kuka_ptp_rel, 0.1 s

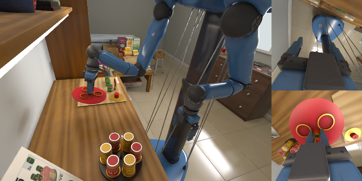R joints -4 14 108 0 -112 30, 532 -188 210, 18 1 -98, -44 -89 -9, 25. L joints 0 -46 143 0 -97 0, 165 216 131, 0 0 -100, 0 -100 0, 94. Torso joints 807. Base. Camera 629 516 645, -42 -74 -53, -89 45 8

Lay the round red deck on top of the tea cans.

R: PTP_REL {A1 -3.14, A2 0.90, A3 -0.55, A4 -0.14, A5 -0.41, A6 3.37}
R: GRIP(0.2)
L: PTP_REL {A1 0.05, A2 -0.01, A3 0.00, A4 0.00, A5 0.01, A6 -0.05}
